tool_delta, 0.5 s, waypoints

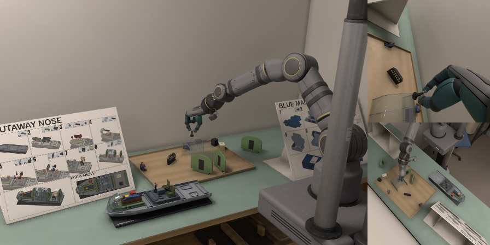R 44 567 1478, -4 97 24, -92 -13 37, 4, tips 13 27 104, 14 49 105, 6 38 53. Base. Camera 710, 1 34 94, 100 -2 0

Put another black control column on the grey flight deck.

R690480449508494540496t503510497i501491497m500500500 B500500500
